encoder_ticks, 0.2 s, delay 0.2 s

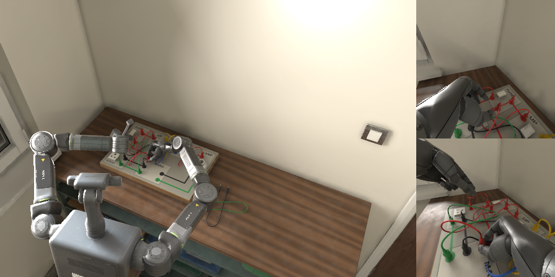R joints 97 18 -82 60 124 -58 -3, 602 48 893, -44 44 -78, 69 72 2, 1, tips 16 35 124, 16 56 125, 6 45 64, -10 42 57, -22 41 52. L joints 131 29 -110 103 64 -93 159, 618 157 994, 62 -18 -77, -28 -96 0, 12, tips 15 -28 125, 15 -65 126, 6 -43 74, -10 -41 66, -22 -39 59. Torso joints 167. Base. Camera -487 -562 2364, 65 19 -74, 29 -96 2
3151,2253,1112,2725,3459,1387,2012,1,16,35,124,16,56,125,6,45,64,-10,42,57,-22,41,52,3533,2376,798,3218,2771,995,3853,12,15,-28,125,15,-65,126,6,-43,74,-10,-41,66,-22,-39,59,167,0,0,2048

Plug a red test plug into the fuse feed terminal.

3151,2254,1112,2728,3458,1388,2013,10,15,29,124,15,64,125,6,44,70,-10,41,66,-21,39,60,3534,2376,798,3220,2771,994,3854,12,15,-28,125,15,-65,125,6,-43,74,-10,-41,66,-21,-39,59,167,0,0,2048
